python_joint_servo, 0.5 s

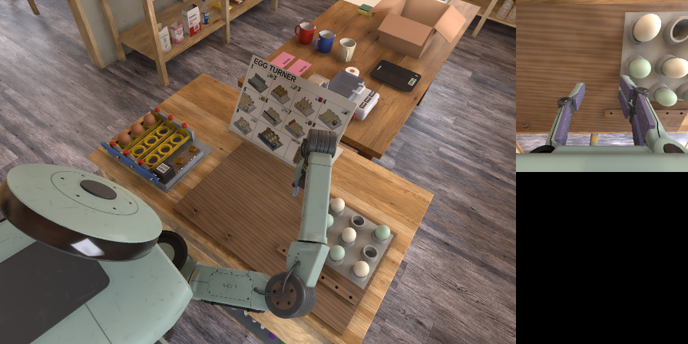R joints 68 112 -65 97 -63 110 30, 657 -106 125, 0 1 -100, 16 -99 -1, 57. Torso joints 524. Base. Camera 144 -388 985, 44 41 -80, 73 -68 4
arm.servo_j([1.182, 1.955, -1.132, 1.691, -1.101, 1.923, 0.520])
arm.gripper.move(0.057)
torso.move(0.524)
base.move(0.000, 0.000, 0.000)

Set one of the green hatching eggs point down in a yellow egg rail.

arm.servo_j([1.220, 1.925, -1.237, 1.554, -1.204, 1.887, 0.291])
